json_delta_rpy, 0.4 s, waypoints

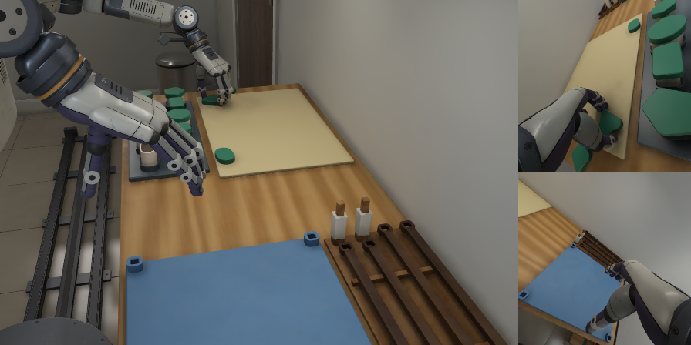R 371 -414 273, 0 0 -100, 100 0 0, 96, tips 15 -12 123, 21 106 124, 4 106 125, -13 107 122, -28 104 102. L 558 423 23, 0 0 -100, -62 78 0, 54, tips 15 -13 124, 24 -82 126, 6 -82 125, -10 -40 66, -22 -39 60. Base. Camera 397 -931 582, 18 84 -51, 98 -21 -1

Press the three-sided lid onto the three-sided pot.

{"right": {"position": {"x": 0.1, "y": 0.1, "z": -0.1}}, "left": {"position": {"x": -0.2, "y": 0.2, "z": -0.1}, "thumb": {"thumb_x": 0.0, "thumb_y": 1.2, "thumb_z": -0.1}, "index": {"index_x": -0.5, "index_y": 1.6, "index_z": -0.5}, "middle": {"middle_x": 1.0, "middle_y": 0.7, "middle_z": -0.2}, "ring": {"ring_x": 0.0, "ring_y": 0.0, "ring_z": -0.2}, "little": {"little_x": 0.5, "little_y": -0.5, "little_z": -0.4}}, "base": {"forward": 0.0, "left": -0.1, "turn_left": 0.0}}
